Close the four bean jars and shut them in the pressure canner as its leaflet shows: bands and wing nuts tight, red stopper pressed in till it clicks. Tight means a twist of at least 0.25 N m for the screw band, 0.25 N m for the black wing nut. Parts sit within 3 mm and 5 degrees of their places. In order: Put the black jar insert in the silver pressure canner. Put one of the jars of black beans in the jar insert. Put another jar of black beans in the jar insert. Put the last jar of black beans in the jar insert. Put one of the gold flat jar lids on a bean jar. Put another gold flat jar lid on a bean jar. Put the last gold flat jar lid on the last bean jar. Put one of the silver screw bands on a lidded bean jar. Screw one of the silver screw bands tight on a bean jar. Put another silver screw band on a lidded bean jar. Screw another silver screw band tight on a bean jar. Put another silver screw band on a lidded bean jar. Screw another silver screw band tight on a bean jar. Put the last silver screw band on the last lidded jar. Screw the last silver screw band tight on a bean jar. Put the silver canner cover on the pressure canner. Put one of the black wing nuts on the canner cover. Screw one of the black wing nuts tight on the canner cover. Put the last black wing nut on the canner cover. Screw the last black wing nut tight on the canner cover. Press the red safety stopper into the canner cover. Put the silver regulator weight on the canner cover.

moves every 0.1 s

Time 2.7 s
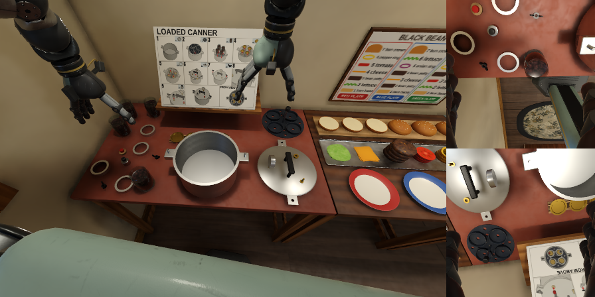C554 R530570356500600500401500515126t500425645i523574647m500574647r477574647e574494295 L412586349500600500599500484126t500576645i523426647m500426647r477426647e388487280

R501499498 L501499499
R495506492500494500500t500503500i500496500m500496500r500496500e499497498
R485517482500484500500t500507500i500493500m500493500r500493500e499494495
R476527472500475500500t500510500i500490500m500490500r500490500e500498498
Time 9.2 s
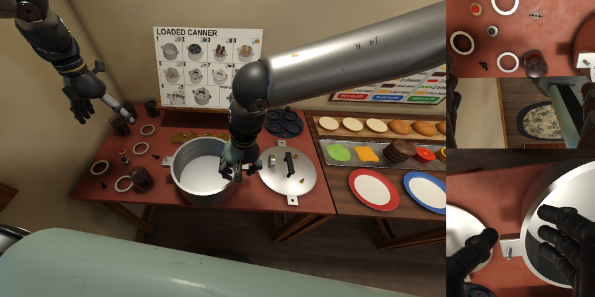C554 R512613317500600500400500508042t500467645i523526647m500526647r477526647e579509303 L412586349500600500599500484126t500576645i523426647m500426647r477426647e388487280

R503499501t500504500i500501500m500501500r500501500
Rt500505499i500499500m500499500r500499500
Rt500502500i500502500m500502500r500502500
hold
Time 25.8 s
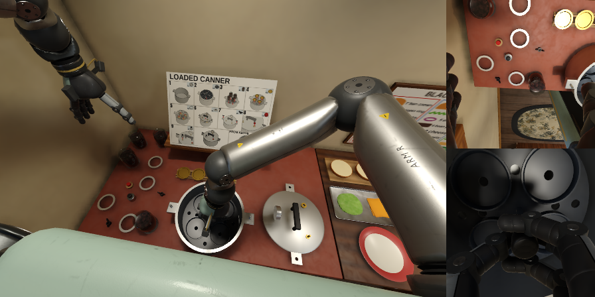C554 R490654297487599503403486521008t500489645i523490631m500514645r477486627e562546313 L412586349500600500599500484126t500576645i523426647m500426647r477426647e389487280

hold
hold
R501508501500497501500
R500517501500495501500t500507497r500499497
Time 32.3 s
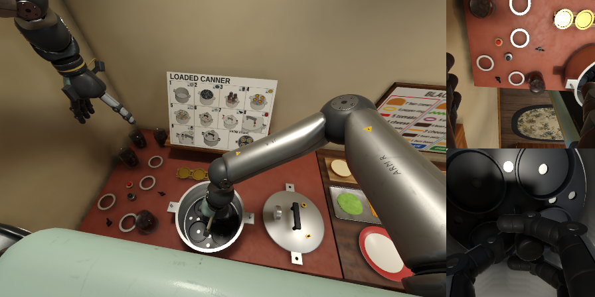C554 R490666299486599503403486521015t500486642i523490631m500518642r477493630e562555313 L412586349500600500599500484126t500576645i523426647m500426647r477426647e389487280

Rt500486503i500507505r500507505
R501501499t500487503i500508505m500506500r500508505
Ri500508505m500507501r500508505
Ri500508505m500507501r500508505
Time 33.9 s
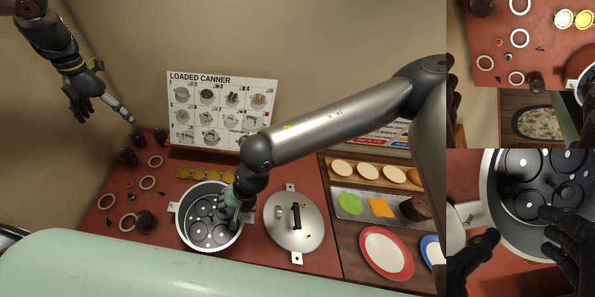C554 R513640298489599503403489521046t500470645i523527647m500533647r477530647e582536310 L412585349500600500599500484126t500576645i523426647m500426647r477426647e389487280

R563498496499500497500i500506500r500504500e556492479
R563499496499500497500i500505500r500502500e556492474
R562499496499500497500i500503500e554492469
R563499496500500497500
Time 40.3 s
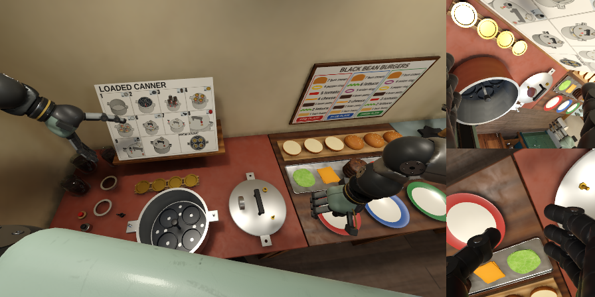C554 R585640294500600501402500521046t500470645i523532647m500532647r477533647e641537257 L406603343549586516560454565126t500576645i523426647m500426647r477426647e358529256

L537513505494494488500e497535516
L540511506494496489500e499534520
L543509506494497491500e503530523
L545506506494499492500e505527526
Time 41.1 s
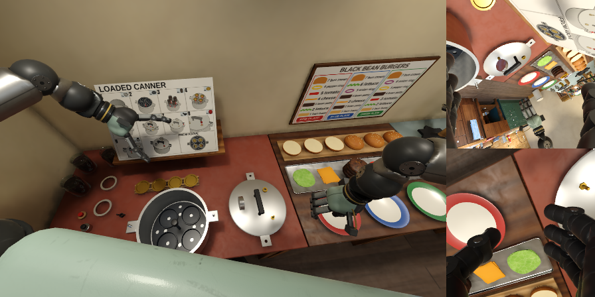C554 R585640294500600501402500521046t500470645i523532647m500532647r477533647e641537256 L444608347566575502548456576126t500576645i523426647m500426647r477426647e362550276

L537498500495504501500e515503533
L533497500496504503500e516496531
L529497499497504505500e516491531
L525496498497504506500e517488529
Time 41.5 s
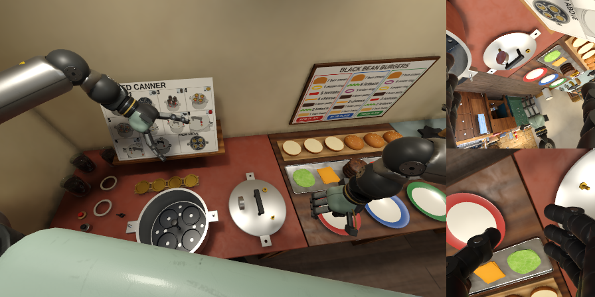C554 R585640294500600501402500521046t500470645i523532647m500532647r477533647e640537256 L458608347561579494555463575126t500576645i523426647m500426647r477426647e368549290

L520496498498504507500e517487527
L515497498499503509500e517483524
L510498498499503510500e518479522
L505498499499502510500e518478519
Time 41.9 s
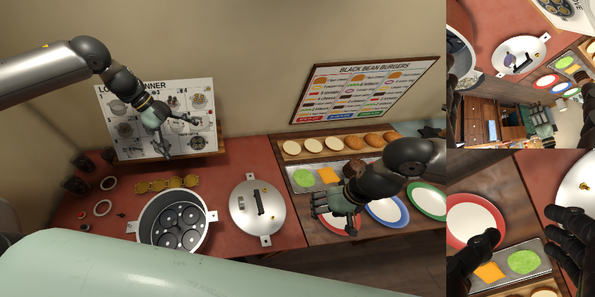C554 R585640294500600501402500521046t500470645i523532647m500532647r477533647e640537256 L463607347550586489563473573126t500576645i523426647m500426647r477426647e375542300

L501497501500501511500e518477517
L497497502501501512500e516474514
L493496502501500512500e515475511
L490495503502500511500e514476508
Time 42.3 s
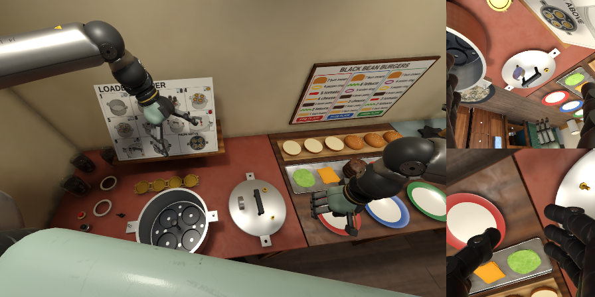C554 R585640294500600501402500521046t500470645i523532647m500532647r477533647e640537256 L461606348534594490567484572126t500576645i523426647m500426647r477426647e381531305

L487495504502499511500e515476507
L486494504502498511500e514476505
L485493505503498511500e513478504
L485492505503498510500e512479502
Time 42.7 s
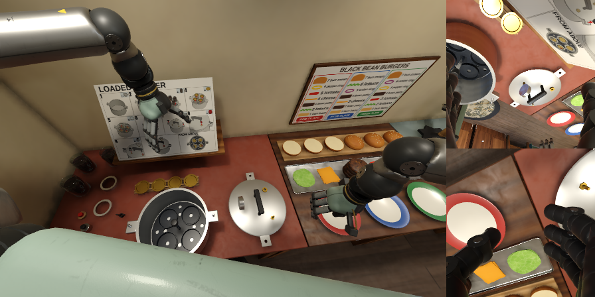C554 R585640294500600501402499521046t500470645i523532647m500532647r477533647e640537256 L456604351520598493567491573126t500576645i523426647m500426647r477426647e386521307

L485491504502498509500e511479501
L485491504502498508500e510481500
L486492504503497507500e509485500
L487493503502497507500e509486500
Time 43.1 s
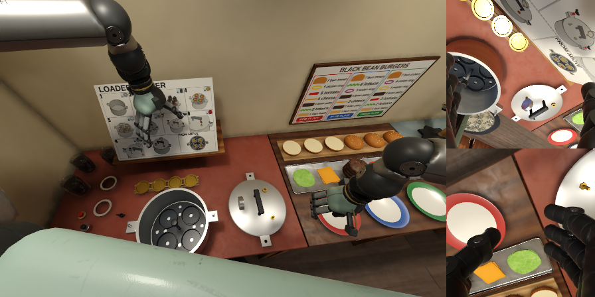C554 R585640294500600501402499521046t500470645i523532647m500532647r477533647e640537256 L448600353507600498565497576126t500576645i523426647m500426647r477426647e389513306

L489493502502498506500e508487500
L491493502502499505500e506491500
L493495501501499503500e505493500
L495496501501499502500
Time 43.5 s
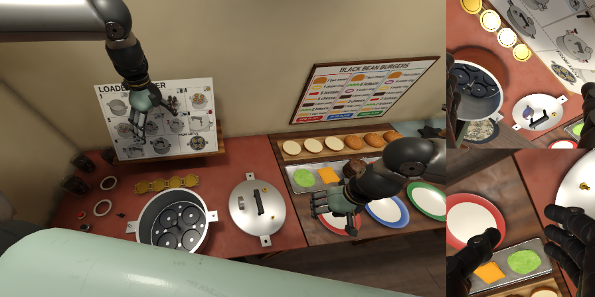C554 R585640294500600501402499521046t500470645i523532647m500532647r477533647e640537256 L444598355501600500563500577126t500576645i523426647m500426647r477426647e391509305

L497497500
L498499499
hold
hold
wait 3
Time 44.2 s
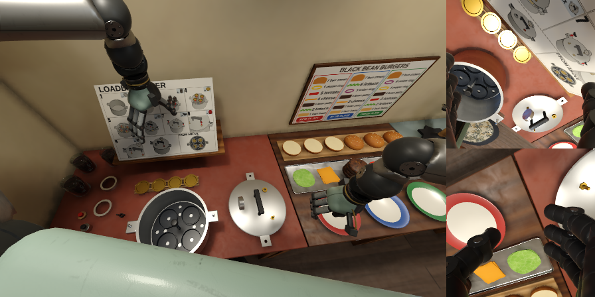C554 R585640294500600501402499521046t500470645i523532647m500532647r477533647e640537256 L444598355500600500563500577126t500576645i523426647m500426647r477426647e391508305

L500499497
hold
hold
hold
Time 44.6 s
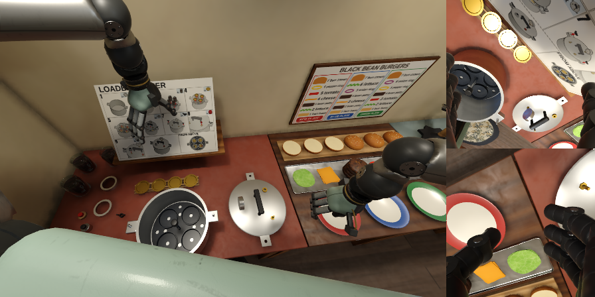C554 R585640294500600501402499521046t500470645i523532647m500532647r477533647e640537256 L444598354500600500563500577126t500576645i523426647m500426647r477426647e391508305

L486511493500504500500t500496500i500504500m500504500r500504500
L471523486500509500500t500493500i500507500m500507500r500507500
L460532482500512500500t500490500i500510500m500510500r500510500
L454537479500514500500t500489500i500510500m500510500r500510500
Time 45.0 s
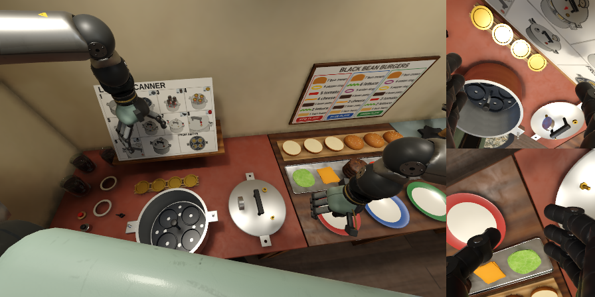C554 R585640294499600501402499521046t500470645i523532647m500532647r477533647e640537256 L431609349500600500574500568116t500568645i523435647m500435647r477435647e382514300

L454538478500514500500t500490500i500511500m500511500r500511500
L454537478500512500500t500492500i500511500m500511500r500511500
L452533479t500494500i500511500m500511500r500511500
L450530479500499501500t500494500i500504500m500504500r500504500e471541465
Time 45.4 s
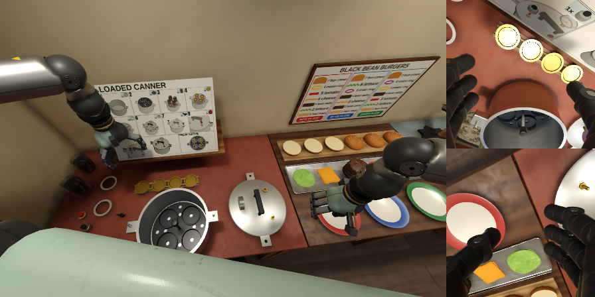C554 R585640294500600501402499521046t500470645i523532647m500532647r477533647e640537256 L410625340500600500582500557094t500559646i523447647m500447647r477447647e368528287

L449528480501494501500t500494500i500504500m500504500r500504500e474544461
L449527480500492501500t500493499i500503500m500503500r500503500e480538463
L452524481500492500500t500498500i500504500m500504500r500504500e486528465
L455522482500493501500t500502500i500501500m500501500r500501500e490519469
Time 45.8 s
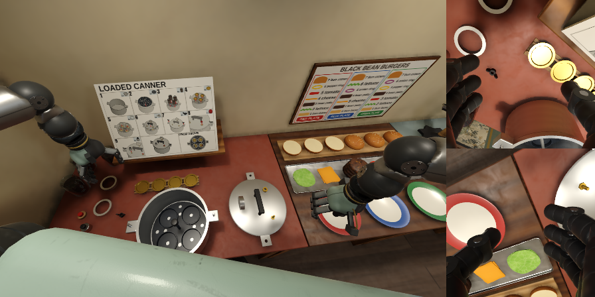C554 R585640294500600501402500521046t500470645i523532647m500532647r477533647e641537256 L388636332501600500575500566085t500553645i523451647m500451647r477451647e359545270

L457522483500493501500t500500499i500501500m500501500r500501500e492514473
Re498499502 L459521484500494501500t500499500e495508477
L460520486501494501500t500488500i500505500m500505500r500505500e496504482
L462519491501493501500t500498500i500500499m500500499r500500499
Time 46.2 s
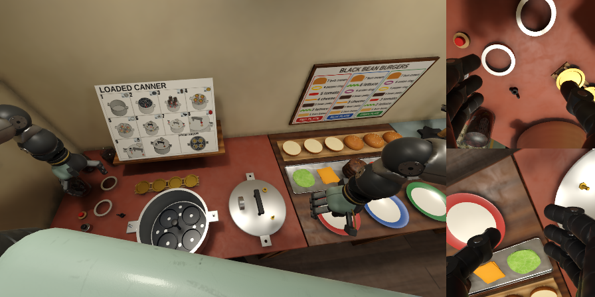C554 R585641294500600501402500521046t500470645i523532647m500532647r477533647e641537257 L369647326500600500568500573080t500550645i523453647m500453647r477453647e357550259

L475513511500493500500t500496500i500501500m500501500r500501500
L489507530500494500500t500502500i500498500m500498500r500498500
L497503540500495501500
L499502540500495501500
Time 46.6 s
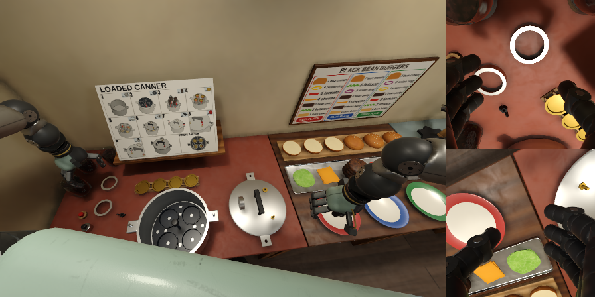C554 R585641294500600501402500521046t500470645i523532647m500532647r477533647e641537257 L364650339500600499561501579081t500550645i523452647m500452647r477452647e360547271

L499501538501495501500
L498501537501495501500
L497502538501495500500
L497502540501496500500
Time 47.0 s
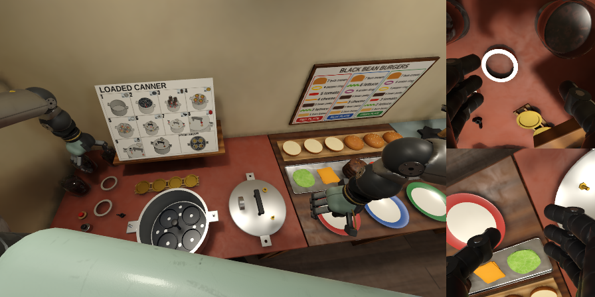C554 R585641294500600501402500521046t500470645i523532647m500532647r477533647e641537257 L363652356500600500555500583081t500550645i523452647m500452647r477452647e367546288

L498502539500500500500
L498502538500504501500
L498502533500507501500
L499501528501507501500e530517531
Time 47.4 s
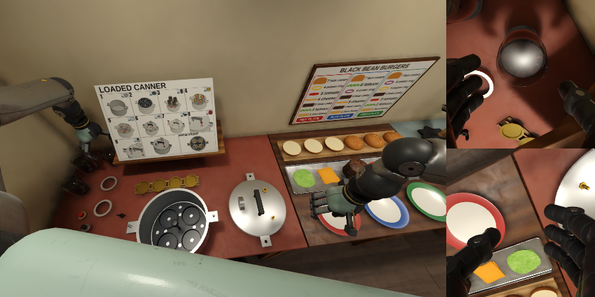C554 R585641294500600500402500521046t500470645i523532647m500532647r477533647e641537256 L362653371500600499560501580081t500550645i523452647m500452647r477452647e380549305

L499500515501504500500
hold
L500498498
hold
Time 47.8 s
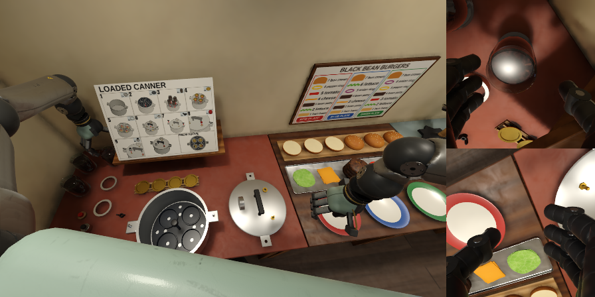C554 R585640294500600501402500521046t500470645i523532647m500532647r477533647e641537256 L361653375500600500562500578081t500551645i523452647m500452647r477452647e385551310

hold
hold
L502499499
hold
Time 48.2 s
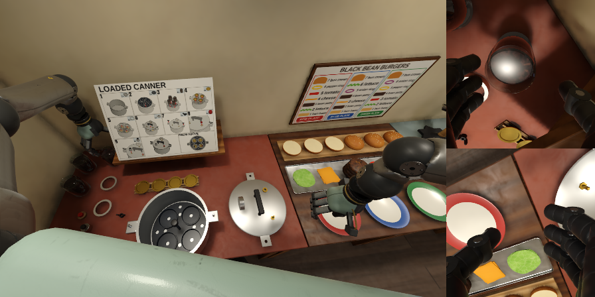C554 R585640294500600501402500521046t500470645i523532647m500532647r477533647e641537256 L362653375500600500562500578081t500551645i523452647m500452647r477452647e385551310

hold
hold
L500507494
L500515489500501501500
L499520488
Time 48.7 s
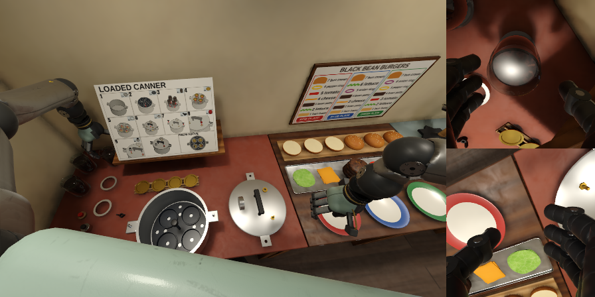C554 R585640294500600501402500521046t500470645i523532647m500532647r477533647e640537256 L361656373499600500563501578081t500551645i523452647m500452647r477452647e383552308

L500520491
L500520494
L500517498
L501509499
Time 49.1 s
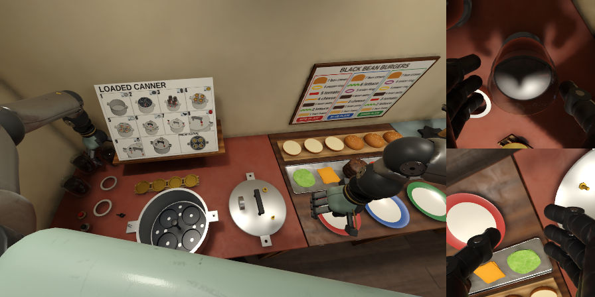C554 R585640294500600501402500521046t500470645i523532647m500532647r477533647e641537256 L361666371499600500563501578081t500551645i523452647m500452647r477452647e384557308

hold
hold
hold
hold
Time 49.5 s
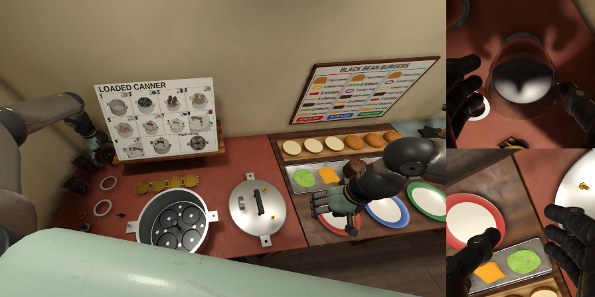C554 R585640294500600501402500521046t500470645i523532647m500532647r477533647e641537256 L361666371499600500563501578081t500551645i523452647m500452647r477452647e384558308

hold
L501500499t500496500i500503500m500503500r500503500
L501501499t500492500i500507500m500507500r500507500
Lt500489500i500510500m500510500r500510500
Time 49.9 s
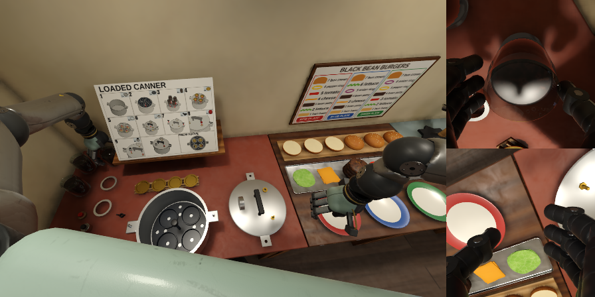C554 R585640294500600501402500521046t500470645i523532647m500532647r477533647e641537256 L361667371499600500563501578074t500546645i523455647m500455647r477455647e384558308

Lt500490500i500512500m500512500r500512500
Li500512500m500512500r500512500
Lt500501499i500499500m500501500r500499500
Lt500492498i500502499m500503499r500501499
L501499499t500481497i500506499m500508499r500505499
